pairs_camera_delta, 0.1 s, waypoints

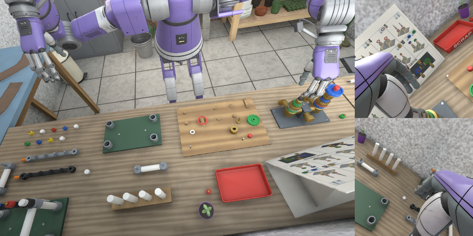R -391 -175 559, 10 52 85, 14 84 -53, 96, tips 15 -12 123, 21 106 124, 4 106 125, -13 107 122. L 435 -102 579, 9 53 85, 5 -85 52, 36, tips 15 -21 124, 24 -73 126, 6 -73 125, -10 -41 66. Base. Camera 663, -9 -52 -85

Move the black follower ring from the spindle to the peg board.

R: position x=+0 y=+0 z=+0 rotation rx=-0.1 ry=-0.2 rz=+0.2 | L: position x=+26 y=+16 z=+36 rotation rx=+0.3 ry=+0.1 rz=-0.7 grip=-1 thumb thumb_x=+0 thumb_y=+0 thumb_z=+0 index index_x=+0 index_y=+1 index_z=+0 middle middle_x=+0 middle_y=+1 middle_z=+0 ring ring_x=+0 ring_y=+0 ring_z=-1 | base forward=+0 left=+0 turn_left=+0.0
